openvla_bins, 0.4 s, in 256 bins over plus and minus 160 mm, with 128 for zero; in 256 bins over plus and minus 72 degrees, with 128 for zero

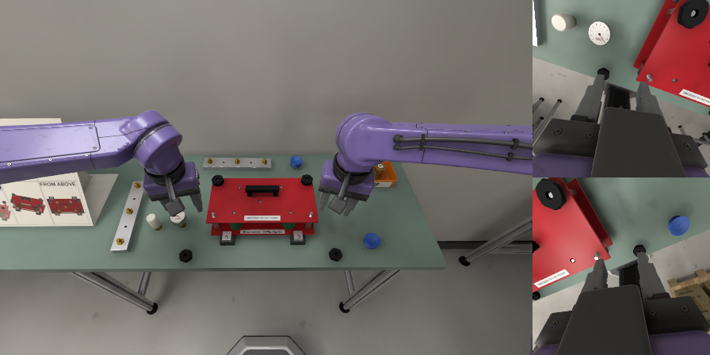R 157 65 563, -1 61 79, 96 21 -16, 45. L -184 67 561, 1 62 79, 98 -17 12, 48. Base. Head 0 52. Camera 637, 0 -62 -78

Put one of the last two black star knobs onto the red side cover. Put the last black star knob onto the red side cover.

141 180 145 128 115 112 130 114 180 143 128 138 140 129 128 128 128 128 128
